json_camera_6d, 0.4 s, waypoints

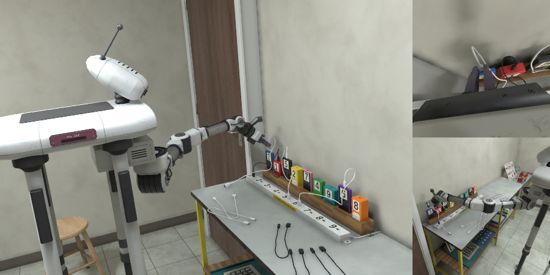R 323 37 2211, 76 51 41, 36 21 -91, 11. Base. Camera 822, -10 -96 -26
{"arm": {"position": [0.323, 0.037, 2.211], "rotation": [0.549, -0.836, 0.022, 0.358, 0.210, -0.910], "gripper": 0.011}, "base": [0.000, 0.000, 0.000]}

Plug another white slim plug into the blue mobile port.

{"arm": {"position": [0.322, 0.044, 2.213], "rotation": [0.549, -0.835, 0.022, 0.357, 0.211, -0.910], "gripper": 0.000}, "base": [0.000, 0.000, 0.001]}
